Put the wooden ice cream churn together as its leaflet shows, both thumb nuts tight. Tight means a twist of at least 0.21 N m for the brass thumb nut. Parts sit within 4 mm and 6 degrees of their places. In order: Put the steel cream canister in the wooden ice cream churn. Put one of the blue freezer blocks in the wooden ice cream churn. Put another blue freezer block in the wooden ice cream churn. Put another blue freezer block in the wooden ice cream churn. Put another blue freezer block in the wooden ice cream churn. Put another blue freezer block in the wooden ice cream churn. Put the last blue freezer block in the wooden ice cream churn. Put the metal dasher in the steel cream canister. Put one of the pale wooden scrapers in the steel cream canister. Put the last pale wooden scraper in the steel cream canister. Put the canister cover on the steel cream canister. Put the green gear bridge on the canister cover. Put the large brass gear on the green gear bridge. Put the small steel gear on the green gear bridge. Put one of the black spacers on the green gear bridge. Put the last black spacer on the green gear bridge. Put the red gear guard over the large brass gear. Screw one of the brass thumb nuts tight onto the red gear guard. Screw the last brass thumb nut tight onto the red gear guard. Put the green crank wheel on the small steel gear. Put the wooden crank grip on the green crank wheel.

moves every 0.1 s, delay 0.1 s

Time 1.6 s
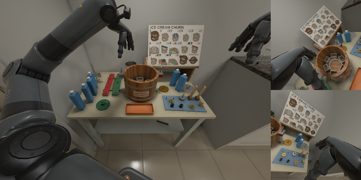C542 R593530333500600500538500592096t517487622i529606624m506607625r482607621e621532248 L488541372500600500462500408096t517513622i529394623m506393625r482393621e409544319

hold
R500497500 L500497500
R500490500e500491500 L500490500e500491500
R500482500e500482500 L500482500e500482500
R500476499e500477500 L500476499e500478500
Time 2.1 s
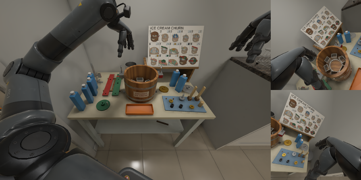C542 R593529333500600499538500592096t517487622i529606624m506607625r482607621e621531248 L488540372500600500462500408096t517513622i529394623m506393625r482393621e410544319

R500475499e499477501 L500475499e501478501
R500477500e499478501 L500477500e501479501
R500481500e500481500 L500481500e499480500
R500488500e502484498 L500488500e497483498
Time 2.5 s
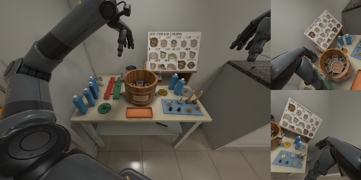C542 R593528333500600499538500592096t517487622i529606624m506607625r482607621e620531249 L488539372500600500462500408096t517513622i529394623m506393625r482393621e410543319

hold
hold
hold
hold
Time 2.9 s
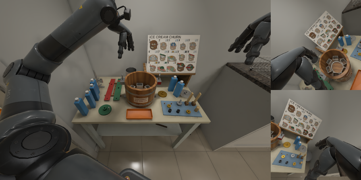C542 R593530333500600499538500592096t517487622i529606623m506607625r482607621e621532248 L488541372500600500462500408096t517513622i529394623m506393625r482393621e409544319

hold
B502500500
B511500500
B525500500
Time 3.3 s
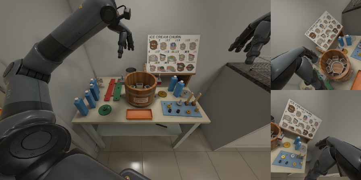C542 R593529333501600500538500592096t517487622i529606624m506607625r482607621e621532249 L488540372500600500462500408096t517513622i529394623m506393625r482393621e410544320

B539500500
B549500499
B554500499
B555500499
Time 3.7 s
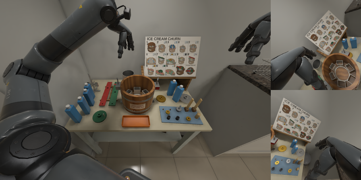C542 R593530333500600499538500592096t517487622i529606623m506607625r482607621e621532247 L488541372500600500462500408096t517513622i529394623m506393625r482393621e409544318

B551500500
B543500500
B532500500
B519500500
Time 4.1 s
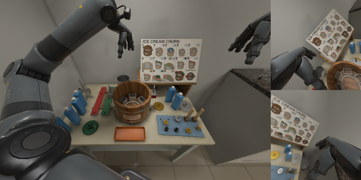C542 R593530333500600499538501592096t517487622i529606623m506607625r482607621e621532247 L488541372500600499462499408096t517513622i529394623m506393625r482393621e409544318

hold
hold
hold
hold
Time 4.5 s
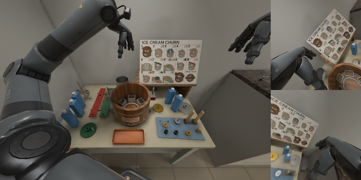C542 R593530333500600500538500592096t517487622i529606623m506607625r482607621e621532249 L488541372500600500462500408096t517513622i529394623m506393625r482393621e410544320

hold
hold
hold
hold
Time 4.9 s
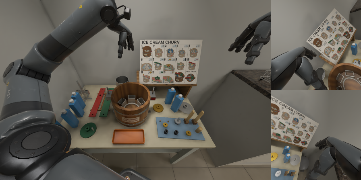C542 R593530333500600499538500592096t517487622i529606623m506607625r482607621e621532248 L488541372500600500462500408096t517513622i529394623m506393625r482393621e409544319

hold
Lr501507501
Lr503532498
Lr505561475
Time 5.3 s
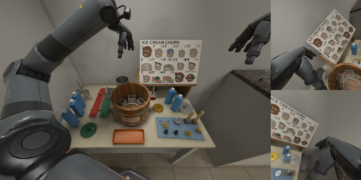C542 R593530333500600499538500592096t517487622i529606623m506607625r482607621e621532248 L488541372500600500462500408096t517513622i529394623m506393625r483403622e409544319

Lr504558450
Lr502534452
hold
Lr500501491
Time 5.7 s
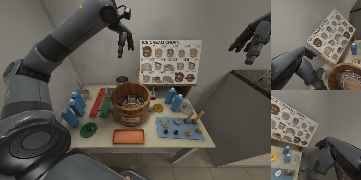C542 R593530333500600500538500592096t517487622i529606623m506607625r482607621e621532248 L488541372500600500462500408096t517513622i529394623m506393625r487460572e409544319

Lr500500495
L500500503500501500500t500495501i500504501m500505500
L499500510499503501500t500490502i499510501m500511500
L498500516499505502500t500487502i499511501m500512500
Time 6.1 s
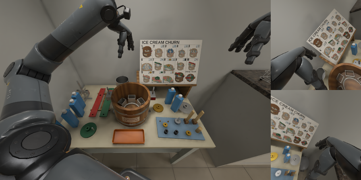C542 R593530333500600500538500592096t517487622i529606623m506607625r482607621e621532248 L488541374499600499460499409095t517510623i529399625m506398625r487460567e410544320

L498501521499506503500t500488501i499512500m500512500
L498502526498508503500i499511500m500512500
L497504532497510504500i499512500m500512500
L497508537497512505500i499512500m500512500
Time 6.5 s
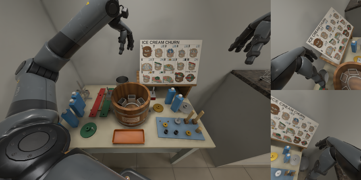C542 R593530333500600500538500592096t517487622i529606623m506607625r482607621e621532248 L487542385494600496449493414066t517496626i527414625m506413625r487460567e416545324

L497515538497513505500t500498498i499512500m500512500
L497521536497513505500t500492499i499512500m500512500
L497526532497512504500t500490500i499512500m500512500
L497531528497511504500t500489500i499511500m500512500
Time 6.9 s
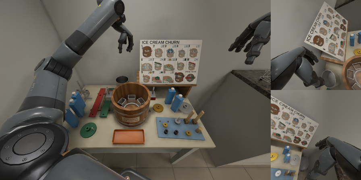C542 R593530333500600500538500592096t517487622i529606623m506607625r482607621e621532248 L485551401486599492434484427046t517491624i526428625m506428625r487460567e426546329

L498535524497511504500t500488500i499506500m500505500
L499538520497510504500t500489500i500504500m500505500
L499541517497509503500t500489500m500502500
L499543513497509503500t500497500i500502500
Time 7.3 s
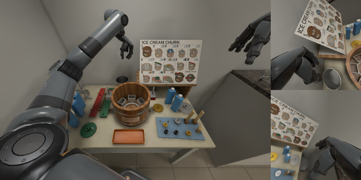C542 R593530333500600500538500592096t517487622i529606623m506607625r482607621e621532248 L484567410479597489424476439026t517478624i525435625m506435625r487460567e433550332

L499544510497508503500t501488497i499507498m500507497r500499498
L499545508497507502500t500496500i500500499m500501500r500499500
L499545505497506502500t500493499i500502499m500503499r500500499
L500542503498506502500t501486496i500505498m500505498r500500498e504511501
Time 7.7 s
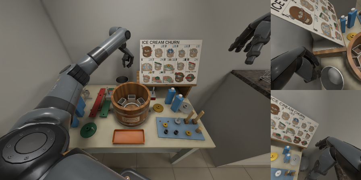C542 R593530333500600500538500592096t517487622i529606623m506607625r482607621e621532248 L484587414474596486419471450016t517470623i525438624m506438624r487459566e438557333

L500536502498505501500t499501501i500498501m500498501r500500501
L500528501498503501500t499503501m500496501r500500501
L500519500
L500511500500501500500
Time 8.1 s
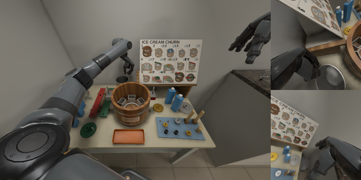C542 R593529333500600500538500592096t517487622i529606623m506607625r482607621e621532248 L483600414472595485417468455016t517469623i525437625m506437624r487460567e439560333

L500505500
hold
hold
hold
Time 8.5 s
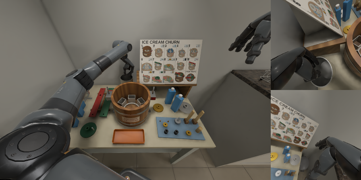C542 R593529333500600500538500592096t517487622i529606623m506607625r482607621e621532248 L484601415472595485416468455017t516470623i525436625m506436624r487460567e439561333

hold
L500490500501499500500
L500478499501498500500
L500462499502497499500
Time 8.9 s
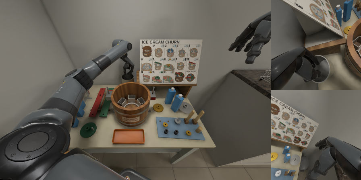C542 R593530333500600499538500592096t517487622i529606623m506607625r482607621e621532248 L484597414472595486417468454017t516470623i525436625m506436624r487460567e439559333

L500449499502495499500
L500440499502493499500
L503437497503492499500
L507439493504490499500
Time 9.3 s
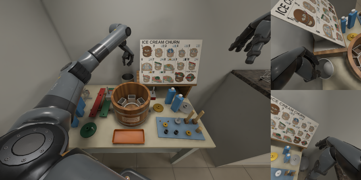C542 R593530333500600499538500592096t517487622i529606623m506607625r482607621e621532248 L484572414475596487422472445017t516470623i525436625m506436624r487460567e439550334

L512444487505487498500e496478499
L518454481506485497500
L524466476507483497500
L530479472507480497500
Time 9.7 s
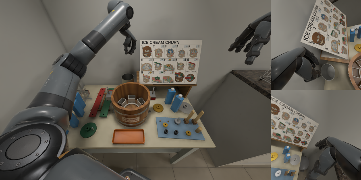C542 R593530333500600500538500592096t517487622i529606623m506607625r482607621e621532248 L492552406481598491436481426017t516470623i525436625m506436624r487460567e436544333

L534489469506479496500
L537496466506478495500
L537499465506477494500
L538500465505477494500
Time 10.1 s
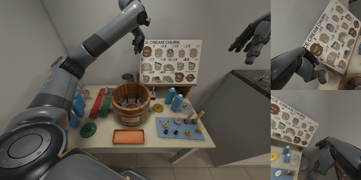C542 R593530333500600499538500592096t517487622i529606623m506607625r482607621e621532248 L508549392490599497464493407017t516470623i525436625m506436624r487460567e436547333

L537500465504478494500e517499504
L535500468503480495500e518489503
L530500472503482496500e514482501
L520501481502487496500e509485500
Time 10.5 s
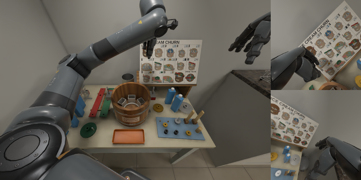C542 R593530333500600499538500592096t517487622i529606623m506607625r482607621e621532248 L523549378498600501494501400017t516470623i525436625m506436624r487460567e443543334

L511503489501492497500e505493500
L504503495
hold
hold
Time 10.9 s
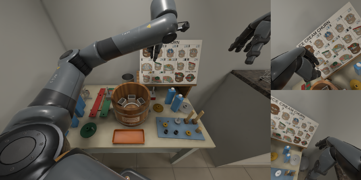C542 R593530333500600499538500592096t517487622i529606623m506607625r482607621e621532248 L527550375500600502501502400017t516470623i525436625m506436624r487460567e444541334

hold
hold
B502500506
B504500517
B507500530
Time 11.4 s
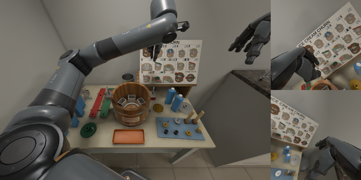C542 R593530333500600500538500592096t517487622i529606623m506607625r482607621e621532250 L526550375500600502501502400017t516470623i525436625m506436624r487460567e443541335

R498501503 L498501502 B510500542
B513501552
R498500502 B515501560
L498500501 B517501566
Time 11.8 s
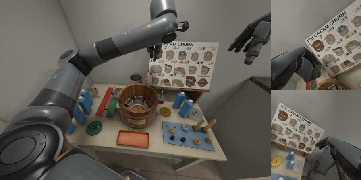C542 R593530334500600500538500592096t517487622i529606623m506607625r482607621e620532252 L526550375500600502501502400017t516470623i525436625m506436624r487460567e442541334

B519501570
B519501575
B519501577
B519501577
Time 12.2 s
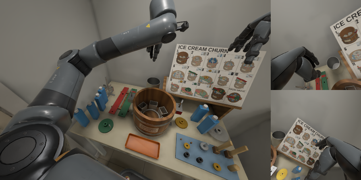C542 R592530334500600499538500592096t517487622i529606623m506607625r482607621e620532253 L526550375500600502501502400017t516470623i525436625m506436624r487460567e441541333

B519501574
B518501569
B516501563
B514501555
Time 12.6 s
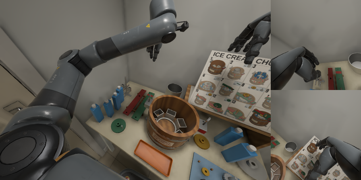C542 R593530334500600499538500592096t517487622i529606623m506607625r482607621e620532252 L526550375500600502501502400017t516470623i525436625m506436624r487460567e442541333

B512501546
L501499498 B509501535
B506500523
B503500511
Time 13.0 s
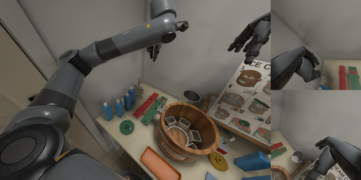C542 R593530334500600499538501592096t517487622i529606623m506607625r482607621e621532249 L526550375501600502501502400017t516470623i525436625m506436624r487460567e444541334

R502499497 L502499498
hold
hold
hold
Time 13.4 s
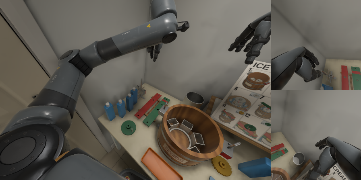C542 R593530333500600500538500592096t517487622i529606623m506607625r482607621e621532248 L527550375500600502501502400017t516470623i525436625m506436624r487460567e444541335

hold
hold
hold
hold
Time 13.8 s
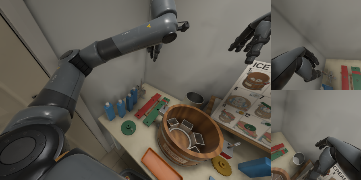C542 R593530333500600499538500592096t517487622i529606623m506607625r482607621e621532248 L527550375500600502501502400017t516470623i525436625m506436624r487460567e444541334

R499500500500500501500
R497501500500500502500
R494501500501500504500
R490502499501500507500e501499497
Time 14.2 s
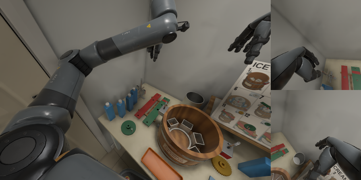C542 R591530333497600500538501592096t517487622i529606623m506607625r482607621e621532248 L527550375500600502501502400017t516470623i525436625m506436624r487460567e444541334

R487502499501500509500e502499494
R485502498502500511500e502501495
R482502498501500514500e503503494
R479501498501501517500e503503494
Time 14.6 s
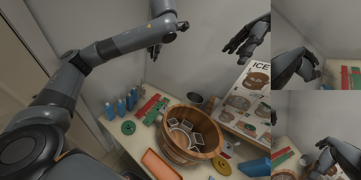C542 R585531333483599502538505592096t517487622i529606623m506607625r482607621e622532246 L527550375500600502501502400017t516470623i525436625m506436624r487460567e444541334

R476500496500502520500e503503493
R474499494499503522500e503503493
R473496494498504525500e504504491
R472492493497504528500e504503490
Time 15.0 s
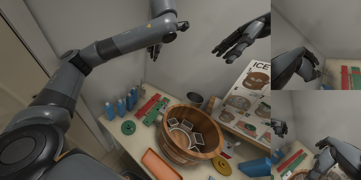C542 R573530331454589502538518591096t517487622i529606623m506607625r482607621e623534243 L527550375500600502501502400017t516470623i525436625m506436624r487460567e444541334

R472489492495505531500e504504489
R474485491492507533500e504504488
R476480491489508536500e504504487
R480475492487509538500e504503486
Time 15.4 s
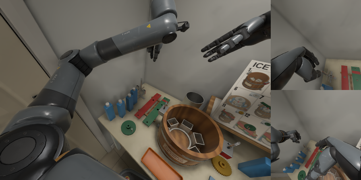C542 R560524327418557501532543584096t517487622i529606623m506607625r482607621e625535238 L527550375500600502501502400017t516470623i525436625m506436624r487460567e444541334

R485472494484511540500e503502487
R492469497481512542500e503502485
R500467501478512544500e503503485
R507466505475512545500e503504485
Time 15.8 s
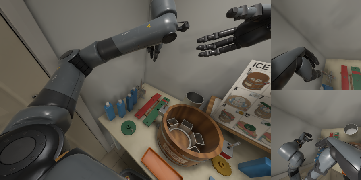C542 R554509326400501510507577564096t517487622i529606623m506607625r482607621e626536232 L527550375500600502501502400017t516470623i525436625m506436624r487460567e444541334

R515467509472512547500e502502485
R523470512469512548500e501500485
R528473515467510549500e501500486
R530477517466509549500e501501488
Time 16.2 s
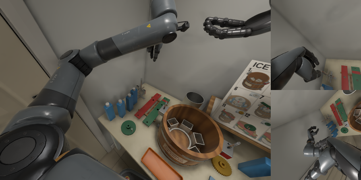C542 R562493331425447540455585528096t517487622i529606623m506607625r482607621e627536225 L527550375500600502501502400017t516470623i525436625m506436624r487460567e444541334

R530482518465507549500e500498490
R527487518464504550500e499496491
R523492517464502550500e499496493
R517497516464500549500e499495495
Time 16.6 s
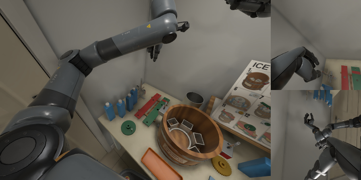C542 R576485341475443578407537498096t517487622i529606623m506607625r482607621e627534222 L527550375500600502501502400017t516470623i525436625m506436624r487460567e444541334

R512502516464499547500e498492498
R508507515464499546500e498493498
R508511515463502544500e498492499
R510514513464505539500e497490499
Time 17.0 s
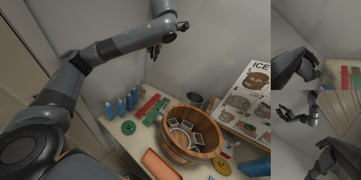C542 R583489349501488599407464497096t517487622i529606623m506607625r482607621e626531221 L527550375500600502501502400017t516470623i525436625m506436624r487460567e444541334

R514516510466509533500e497490499
R518516506469512526500e497491500
R521514500472513520500e497491500
R521513495475513514500
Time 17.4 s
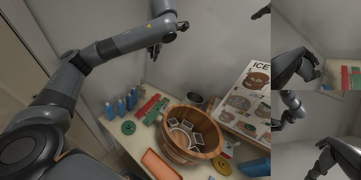C542 R590498352509541591434434536096t517487622i529606623m506607625r482607621e625527221 L527550375500600502501502400017t516470623i525436625m506436624r487460567e444541334

R519512490477512510500
R516511487478510508500
R513511485478508507500
R510514483479507506500
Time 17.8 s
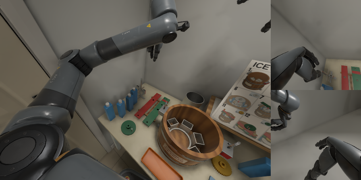C542 R598505347514571569453444568096t517487622i529606623m506607625r482607621e624524221 L527550375500600502501502400017t516470623i525436625m506436624r487460567e444541334

R506516482479505505500
R503517483480502504500
R499519484480500504500
R496521484480499504500e498494506
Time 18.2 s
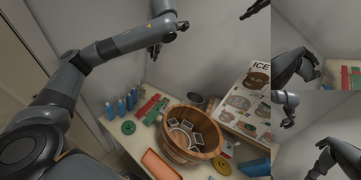C542 R600513339511590542461465585096t517487622i529606623m506607625r482607621e623522223 L527550375500600502501502400017t516470623i525436625m506436624r487460567e444541334

R495521486482497504500
R494519487483496504500
R494518488484495503500
R493515490487495503500
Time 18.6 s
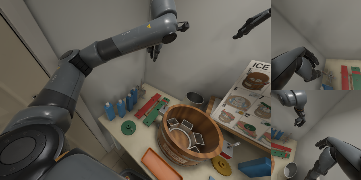C542 R598523331504599517458487590096t517487622i529606623m506607625r482607621e623521226 L527550375500600502501502400017t516470623i525436625m506436624r487460567e444541334

R494512491490496503500
R495509493492496502500
R497506495494497501500
R498503497496498500500
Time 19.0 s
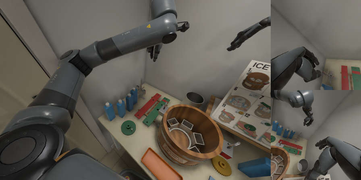C542 R595528327500600502452498588096t517487622i529606623m506607625r482607621e622522228 L527550375500600502501502400017t516470623i525436625m506436624r487460567e444541334

hold
hold
hold
hold
Rr501494501
